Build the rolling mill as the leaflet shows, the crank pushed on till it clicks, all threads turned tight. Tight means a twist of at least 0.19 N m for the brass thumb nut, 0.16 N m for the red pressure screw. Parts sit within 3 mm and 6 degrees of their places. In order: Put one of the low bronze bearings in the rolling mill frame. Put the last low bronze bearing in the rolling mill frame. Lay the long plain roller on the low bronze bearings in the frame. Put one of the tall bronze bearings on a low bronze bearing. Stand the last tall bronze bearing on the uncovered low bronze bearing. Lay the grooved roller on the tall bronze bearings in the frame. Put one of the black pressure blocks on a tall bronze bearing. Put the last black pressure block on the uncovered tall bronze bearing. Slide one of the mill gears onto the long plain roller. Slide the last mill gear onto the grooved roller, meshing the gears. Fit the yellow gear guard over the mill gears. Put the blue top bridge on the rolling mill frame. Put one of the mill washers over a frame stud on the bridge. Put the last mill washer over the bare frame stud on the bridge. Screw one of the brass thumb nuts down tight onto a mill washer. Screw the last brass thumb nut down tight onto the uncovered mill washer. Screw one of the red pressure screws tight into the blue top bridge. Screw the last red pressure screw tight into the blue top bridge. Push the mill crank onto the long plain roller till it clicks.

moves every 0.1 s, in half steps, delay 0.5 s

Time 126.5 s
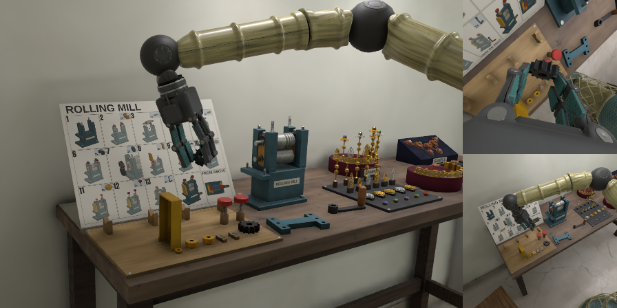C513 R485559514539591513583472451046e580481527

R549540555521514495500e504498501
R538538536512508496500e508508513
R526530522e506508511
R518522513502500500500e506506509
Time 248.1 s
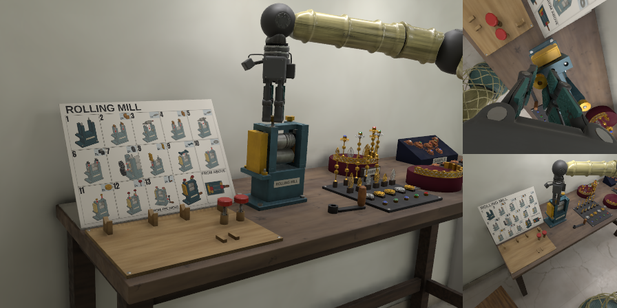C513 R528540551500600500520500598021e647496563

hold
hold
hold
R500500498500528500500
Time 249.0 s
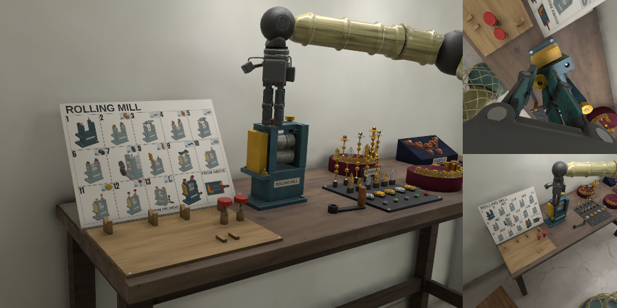C513 R528542552500600500520500598021e647496563

R500500498502602500500
R499500496502602500500
R499500496500602500500
R499500496500602500500
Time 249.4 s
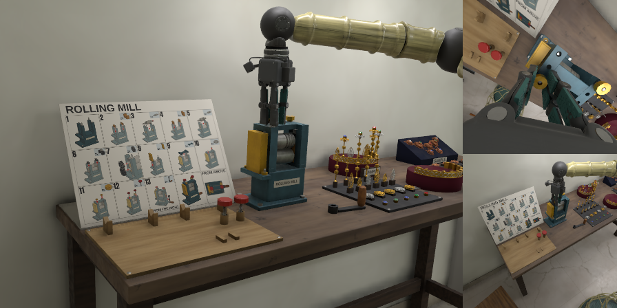C513 R528542552500600500569500572021e647494563

R500500498500604500500e500494498
R499500496500602500500
R499500496500602500500
R499500496500602500500
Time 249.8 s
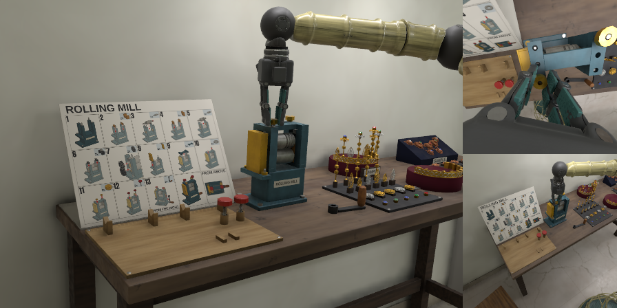C513 R528542552500600500600500504021e648492562

R499500496500604500500
R499500496500602500500
R499500496500602500500e497490496
R499500496500602500500
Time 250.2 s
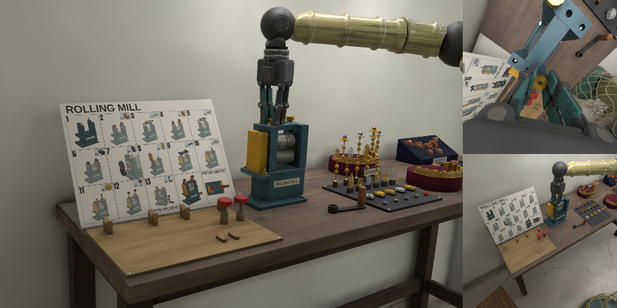C513 R528542552500600500575500434021e648490562

R499500496500602500500
R499500496500604498500
R499500496500600498500e497490496
R499500496502584500500
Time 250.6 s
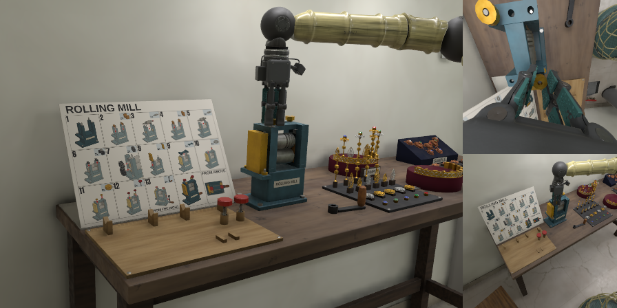C513 R528542552500600500498500400021e648487561

R499500496502566500510
R499500496500536500500
R499500496500512500500
hold
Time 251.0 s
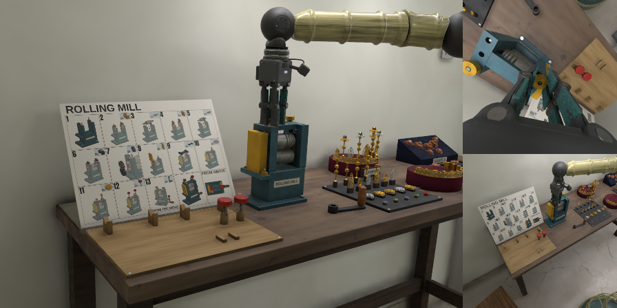C513 R528542552500600500436500423021e648484560

R500498500500494498500
R500498500500468498500
R500500498500442500500
R500500498500418502500
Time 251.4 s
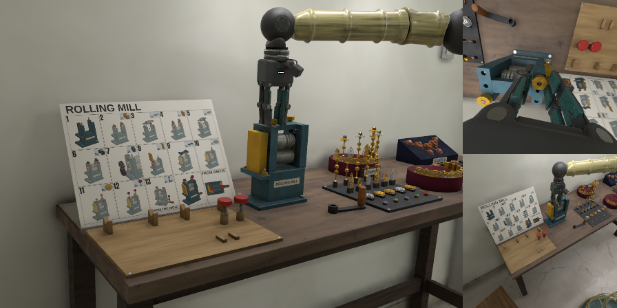C513 R528542551500600500408500462032e648483559

R500498498500402500500
R500500498500398500500
R500500498500396500500e499520506
R500498500500396500500
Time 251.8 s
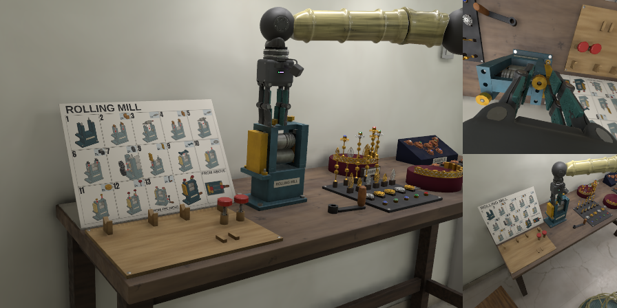C513 R528542551501600500414501448031e648483560

R500500500500396500500
R500500498500396500500
R500498498500396500500
R500498498500394498500
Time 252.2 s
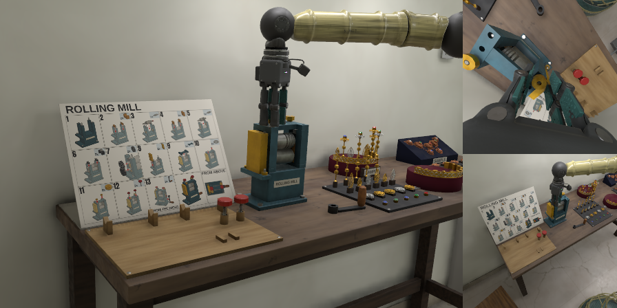C513 R528542551500600500460500408031e648485560

R500500500500396498500e497516505
R500500498498396500500
R502500498498396500500
R502498498500396500500
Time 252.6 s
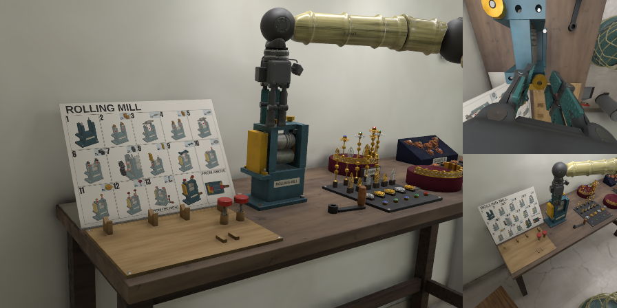C513 R528542551500600501537500407031e648489561

R500498498500394500500
R500498498500394500500
R500500500500396500500
R500500500500396500500e497516505
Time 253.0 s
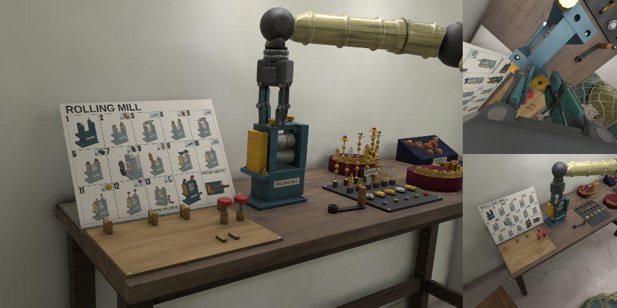C513 R528542551500600500592500460031e648492562

R500500498500396500500
R500500498500402500500
R500498498500416500500
R500498498500436500468
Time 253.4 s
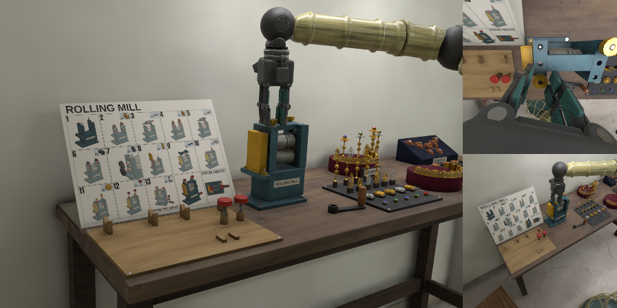C513 R528542551500600500593500537031e648493563

R500500498500466500500
hold
hold
hold
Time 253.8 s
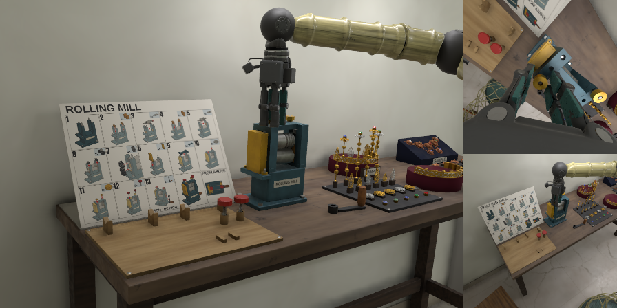C513 R528542551500600500541500591031e647496563

R500498498
hold
hold
hold
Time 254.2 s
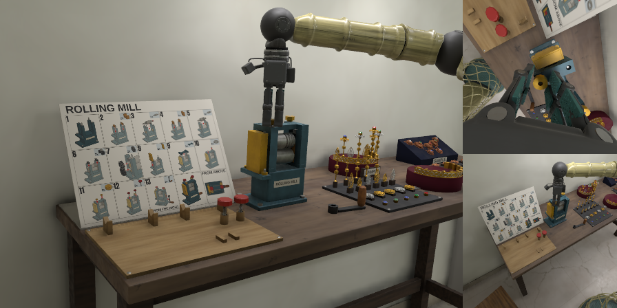C513 R528542551500600500513500599031e647496564

hold
R500498498500526500500
R500498498500556500500
R499498496500582500500
R499498496500596500500e500494498
R499498496500602500500
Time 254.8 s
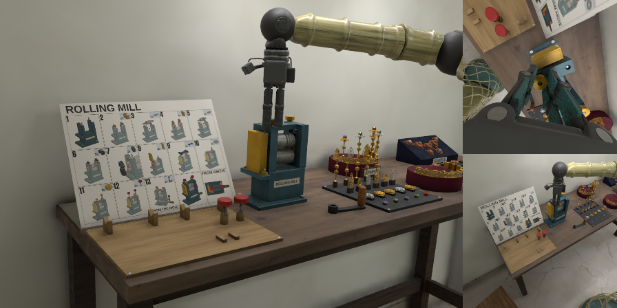C513 R528542552500600500513500599021e647496564

R499498496500604500500
R499498496502604500500
R499498496500604500500e500494498
R499498496500606500500
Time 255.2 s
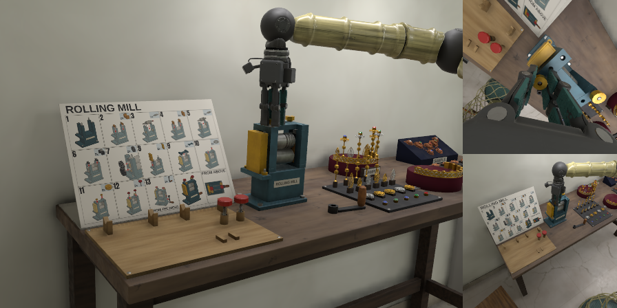C513 R528542552500600500563500577021e648495563

R499498496500606500500
R499498496500604500500
R499498496500604500500
R499498496500604500500
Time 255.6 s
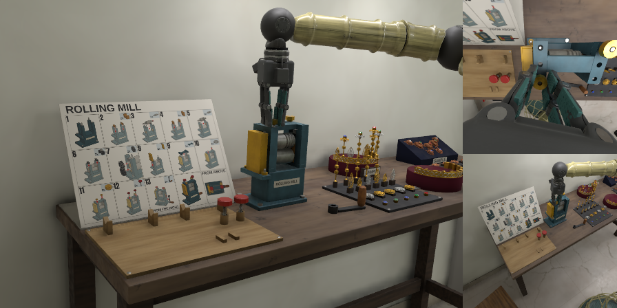C513 R528543552500600500598500520021e648493563

R499498496500604500500e498492498
R499498496500604500500
R499498496500604500500
R499498496500606500500
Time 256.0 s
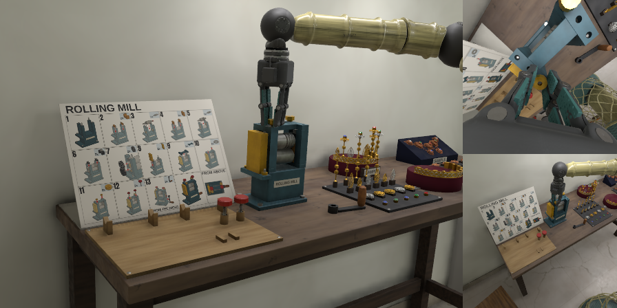C513 R528543552500600500583500445021e648491562

R499498496500606500500
R499498496500604500500e499490496
R499498496500604500500
R499498496500600500500
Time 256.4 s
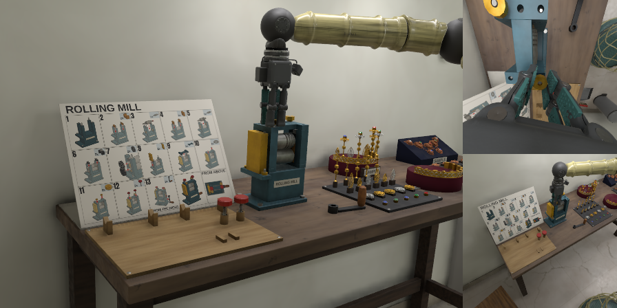C513 R528543552500600500521500402021e648489561

R499498496500586500500
R499498496500568500510
R499498496500538498500
hold
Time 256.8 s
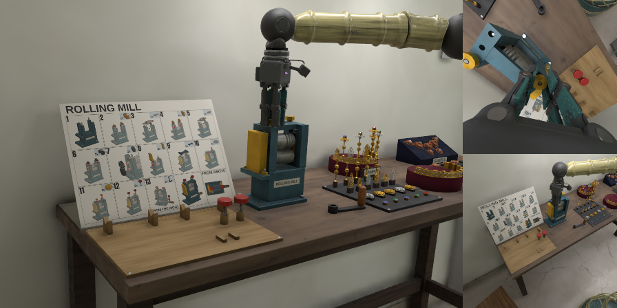C513 R528543552500600500445500416021e648486560

hold
R500500500500492500500
R500498500500470500500
R500498498500442500500
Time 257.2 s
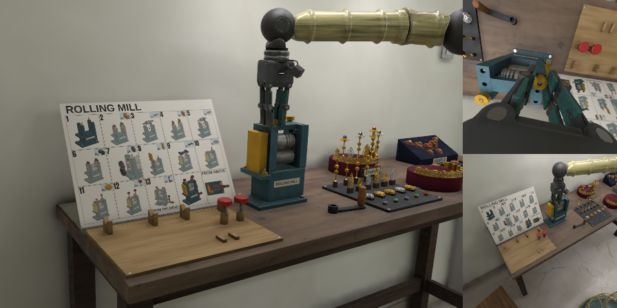C513 R528543551500600500408500460029e648483559

R500498498500418500500e501516506
R500500498500402502500
R500500500500398500500
R500498500500396500500
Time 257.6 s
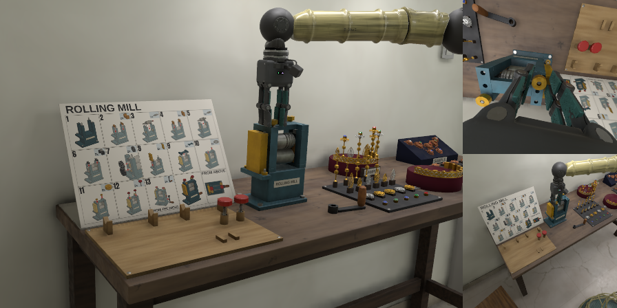C513 R528543551501600500410501457031e648482559

R500498498500396500500
R502500498500396500500e499520506
R502500500500396500500
R500500500498394500500
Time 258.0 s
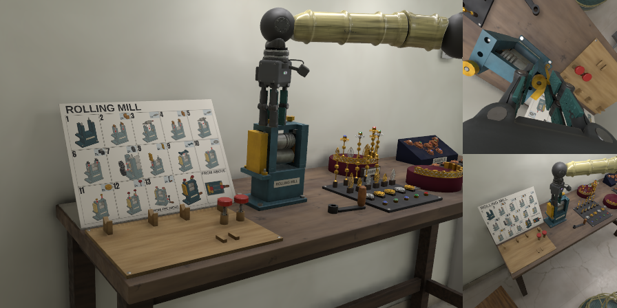C513 R528543551500600500461500408031e648486560

R500500498500394498500
R499498496500396500500
R499498496500396500500
R500500500500396500500
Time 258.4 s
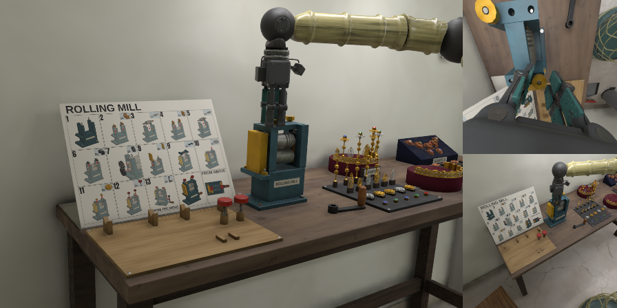C513 R528542551500600501537500407031e648489562

R500500500500396500500e497516505
R500498498500396500500
R500498498500396500500
R500500498500396498500
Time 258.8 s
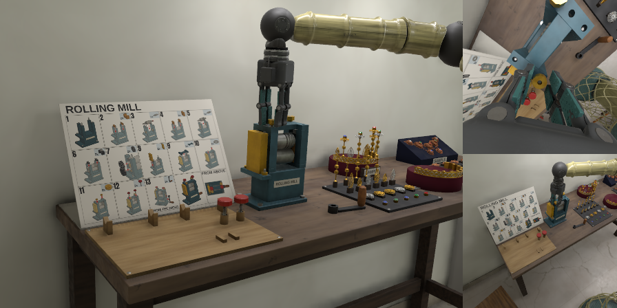C513 R528542551500600500588500452031e648491562

R500500498500394498500
R500498498500394500500
R500498500500400500500
R500500500500416500500e499516504
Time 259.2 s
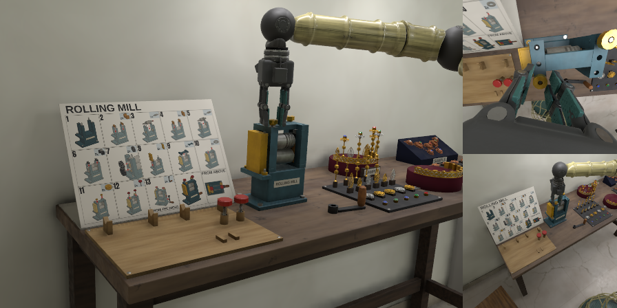C513 R528542551500600500593500537031e648494563

R500500498500436500468
R500500498500466500500
hold
hold
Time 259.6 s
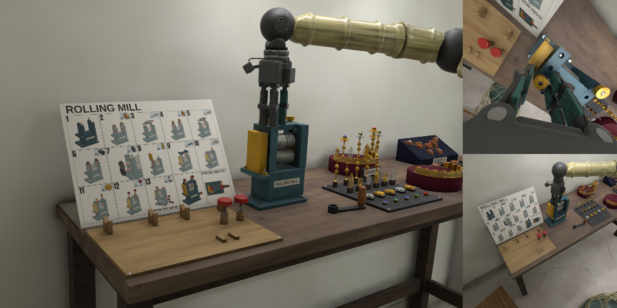C513 R528542551500600500548499588031e647495563

hold
hold
R500498498500528500500
R500498498500558500500
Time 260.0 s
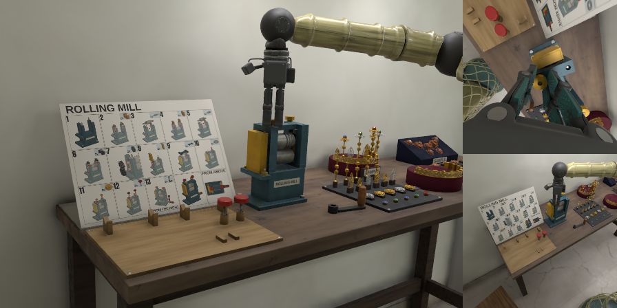C513 R528543552500600501512499599022e647497564

R500498498500580500500
R500498498500596500500
R499498496500604500500
R499498496500604500500
R499498496500604500500
